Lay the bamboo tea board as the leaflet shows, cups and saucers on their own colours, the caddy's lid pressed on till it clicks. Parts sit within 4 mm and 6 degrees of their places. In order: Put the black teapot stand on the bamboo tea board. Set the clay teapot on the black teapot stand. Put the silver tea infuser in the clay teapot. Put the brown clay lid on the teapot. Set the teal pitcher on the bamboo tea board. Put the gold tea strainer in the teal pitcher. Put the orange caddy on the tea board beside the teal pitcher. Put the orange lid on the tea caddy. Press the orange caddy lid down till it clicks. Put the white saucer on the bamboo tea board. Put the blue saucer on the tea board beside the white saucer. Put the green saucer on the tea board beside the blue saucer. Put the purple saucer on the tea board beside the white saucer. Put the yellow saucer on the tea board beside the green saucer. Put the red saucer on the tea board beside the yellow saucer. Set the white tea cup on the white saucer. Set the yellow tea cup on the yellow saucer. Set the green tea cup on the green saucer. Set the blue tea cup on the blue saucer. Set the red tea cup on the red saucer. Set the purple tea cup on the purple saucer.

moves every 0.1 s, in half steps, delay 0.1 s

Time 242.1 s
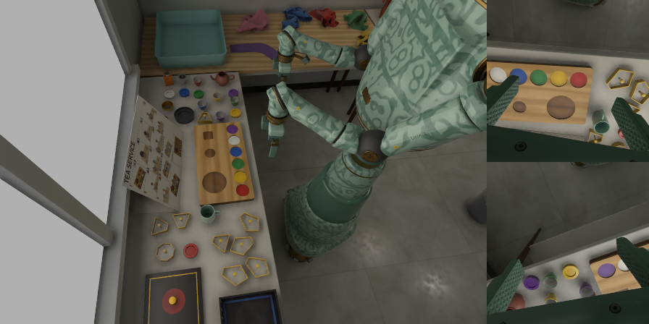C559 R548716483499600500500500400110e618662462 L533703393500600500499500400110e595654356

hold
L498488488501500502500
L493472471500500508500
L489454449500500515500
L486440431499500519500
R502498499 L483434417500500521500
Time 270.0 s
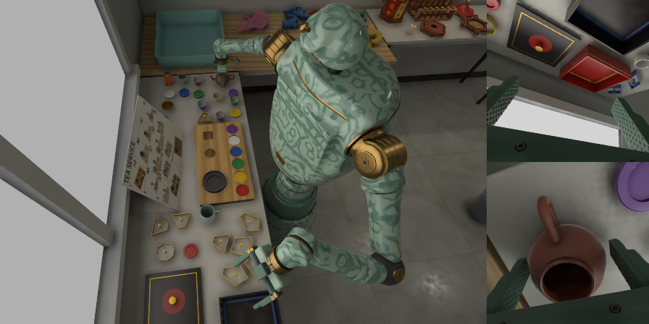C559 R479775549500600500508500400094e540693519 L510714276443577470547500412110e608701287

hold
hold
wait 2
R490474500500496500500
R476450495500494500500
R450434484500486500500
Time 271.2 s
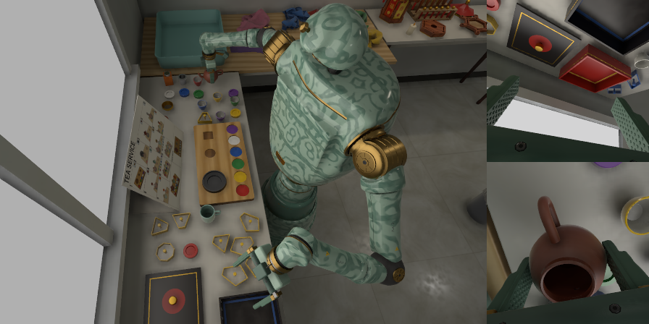C559 R463761537500600501527501404079e532687522 L510714276443577470547500412110e608701287

R480494388498470500500
R489494385498470500500
R495494385498470500500
R501494384498470502500e481504494
R505496385498470500500e477508491
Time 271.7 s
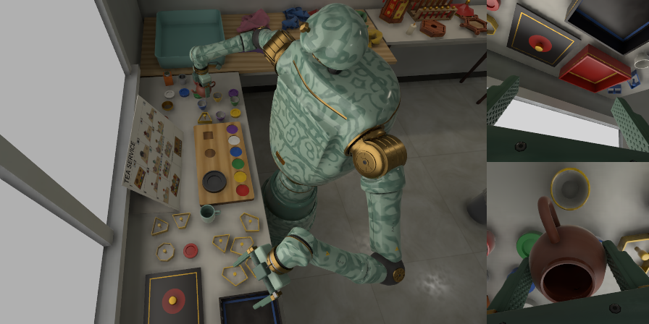C559 R458759508500600501553501415079e527687522 L510714276443577470547500412110e608701287

R507496385498470500500
R511498384498470500500
R513498384498470500500
R515498385498470500500e456518477
R515498385498470500500e458532465
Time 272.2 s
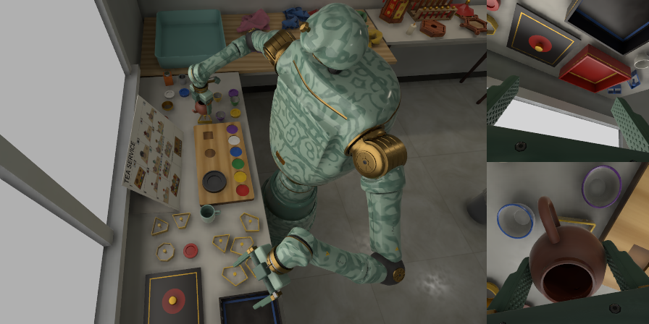C559 R461759475500600501576501435079e516689517 L510714276443577470547500412110e608701287

R517498385498470500500e460542455
R519498386498470500500e462548447
R521500386498470500500e465554440
R521502386498470500500e469556430
R523502386498470500500e471556423
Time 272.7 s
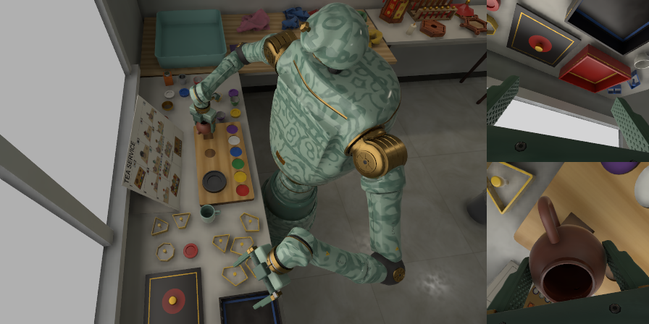C559 R465759448500600501590500455079e507699506 L510714276443577470547500412110e608701287

R523502386498470500500e474552417
R525502387500470500500e475546413
R525502389500470500500e478540408
R527502389498470500500e482536407
R529504389498470500500e487530403
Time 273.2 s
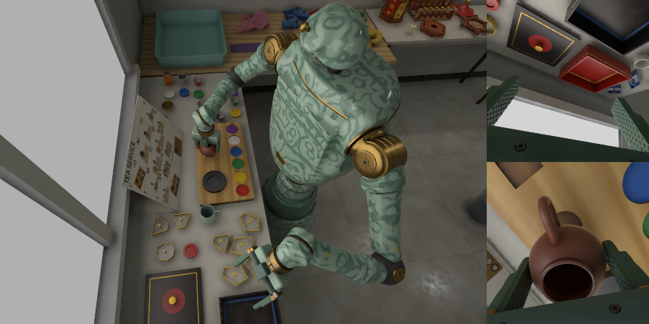C559 R471760418500600501598500482079e500713484 L510714276443577470547500412110e608701287

R528504391498472500500e491524404
R525506397498474500500e494518407
R521506417500478502500e499512424
R516506442500484502500
R510504471498492500500
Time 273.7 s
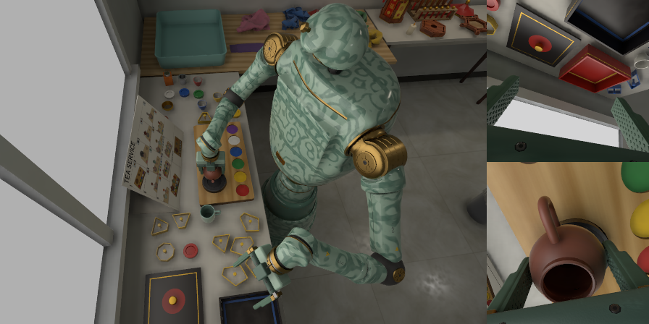C559 R478762391500600501600500507079e498718459 L510714276443577470547500412110e608701287

hold
hold
hold
R500506502
R500514502500502500500
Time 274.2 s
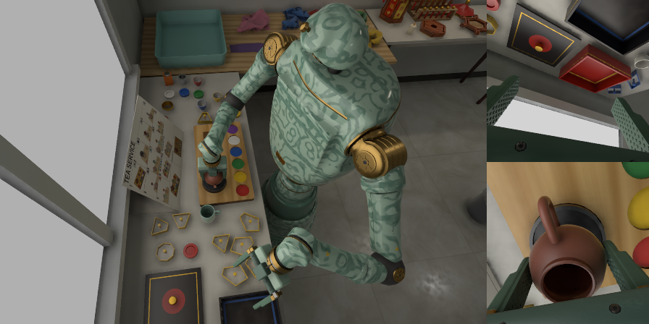C559 R479762387500600500599500511079e498719456 L510714276443577470547500412110e608701287

R500518502
R500516500
R502518500
R502518500
R502512500
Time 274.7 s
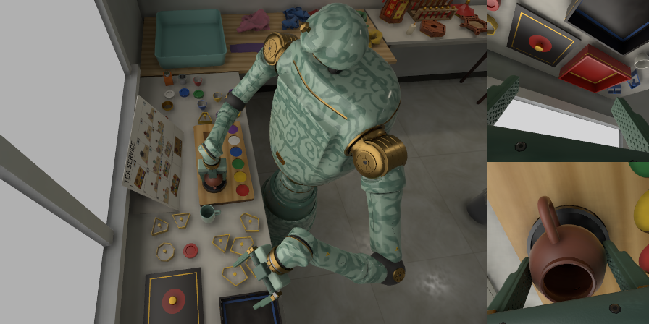C559 R479767387500600500600500510079e499719456 L510714276443577470547500412110e608701287

R500506500
hold
hold
R500502500500500500511
hold
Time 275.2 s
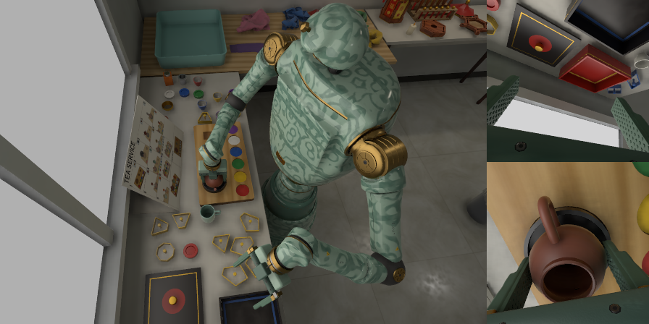C559 R479769387500600500600500510080e500720456 L510714276443577470547500412110e608701287

hold
hold
R500494502
R500472502
R500446502
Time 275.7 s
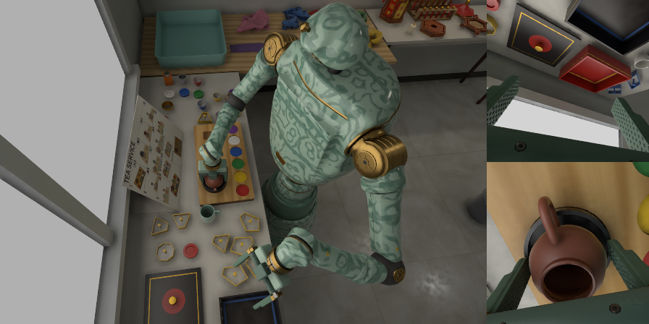C559 R479767387500600500600500510090e500719457 L510714276443577470547500412110e608701287

R499426504500502500500
R495422513500506500500
R485444544498516500500e480484539
R475470574494526499472e497488573
R470490596494534499500e512488594
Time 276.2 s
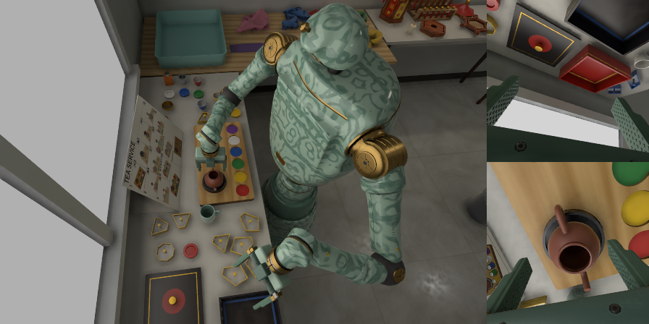C559 R477752393499600498600501502090e494716460 L510714276443577470547500412110e608701287

R467498602494538501500e521484600
R465500603494538501500e529482600
R465500603493538503500e535476597
R465502603493538503500e539472591
R464502605493538503500e542468586
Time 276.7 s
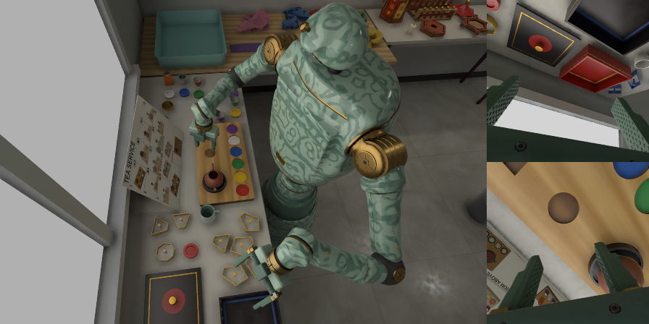C559 R468751420497600492595500468062e500712486 L510714276443577470547500412110e608701287

R464502605493538503500e543466578
R464502605495538505500e545466570
R464502605495538505500e549470561
R464502605495538505500e549474549
R464504605495538505500e550480537
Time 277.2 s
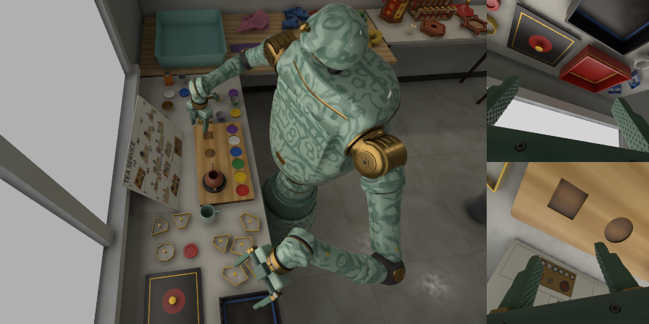C559 R457752450489599487576500434062e515702508 L510714276443577470547500412110e608701287

R462504607496540507500e548488526
R462506607496540507500e545496517
R464506605496538507500e539500510
R466508605496538507500e532502504
R464508605496538507500e522506500
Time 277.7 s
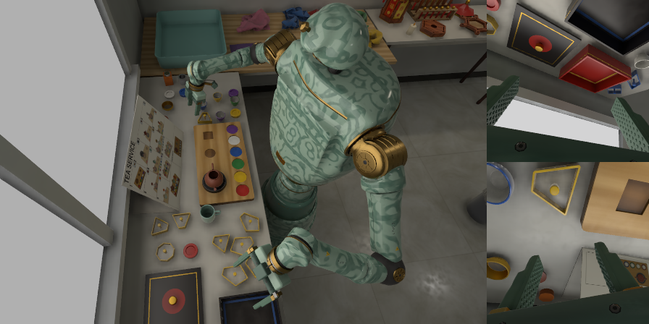C559 R448753475480597488551500414062e524700512 L510714276443577470547500412110e608701287

R464508607498538508500e515508497
R464508607498540508500
R464510605498540508500
R464512605500538508500
R464510605500538508500
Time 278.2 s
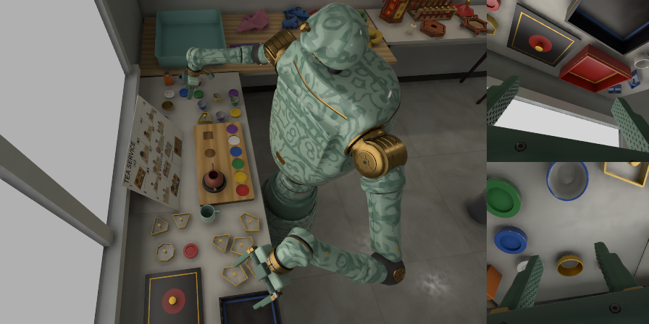C559 R438756507469595495515500401062e527701512 L510714276443577470547500412110e608701287

R464510607500538508500
R464512607500540508500
R466514605503540507500
R467514603503538507500
R468516598503536507500
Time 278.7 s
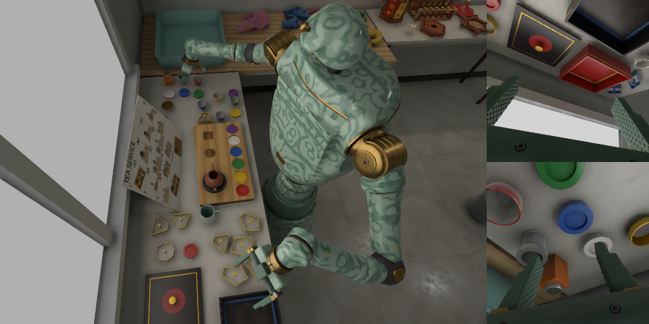C559 R429758533464593506483500402062e520700512 L510714276443577470547500412110e608701287

R475522574503528507500
R484528548503518505500
R492520521
hold
R498500498
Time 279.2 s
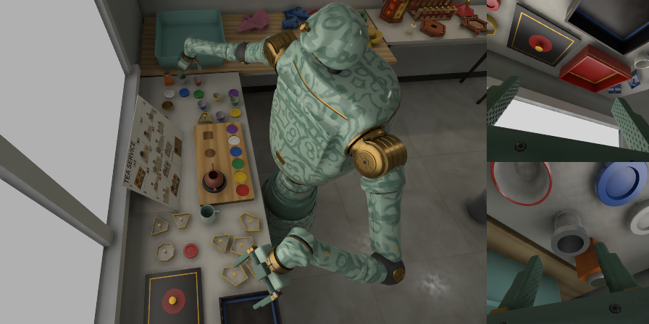C559 R425763547462591514465500406062e510698509 L510714276443577470547500412110e608701287

hold
R500502498
R499508494500502500500
R496516491
R497520493
R498520498
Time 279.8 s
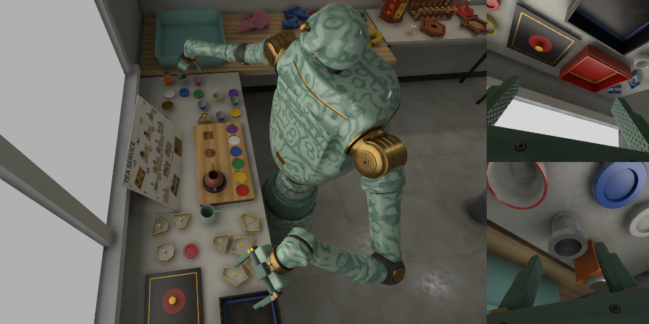C559 R424765546462591515465500406062e509698508 L510714276443577470547500412110e608701287

R502516500
R502508500
R500502500
hold
R500498500500500500476
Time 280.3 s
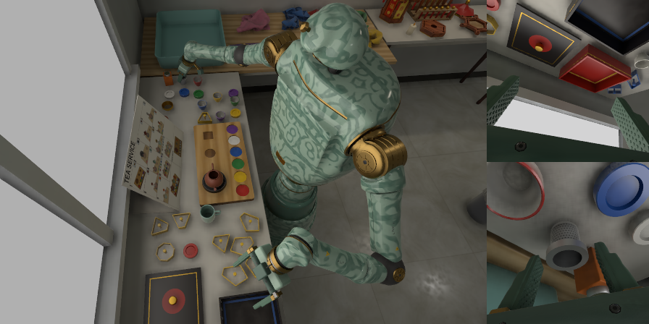C559 R424769546462591515465500406062e508699507 L510714276443577470547500412110e608701287

hold
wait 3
R500500500
hold
hold
R500472500
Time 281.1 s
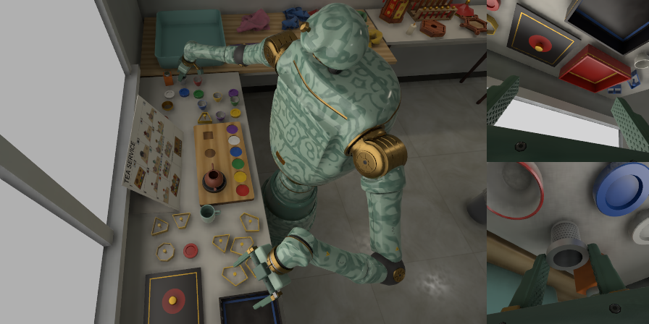C559 R424769546462591515465500406047e507699507 L510714276443577470547500412110e608701287

R499446496
R494434478500498500500
R489442453500496500500e519502506
R497458422500494500500e527516499
R510474400498492500500e538524495
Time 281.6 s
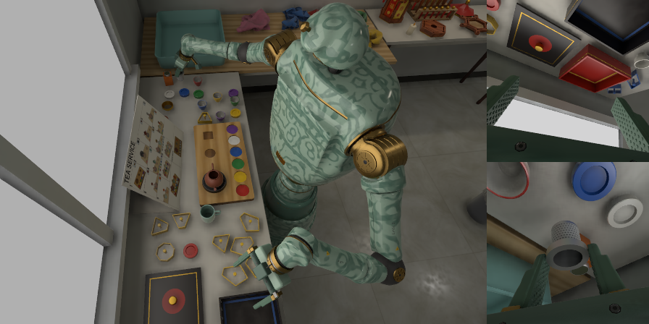C559 R423755536462591514467501406047e514699510 L510714276443577470547500412110e608701287

R522482390498492500500
R529484388498492500500
R533486388498492500500
R535486389498492500500
R537486389498492500500
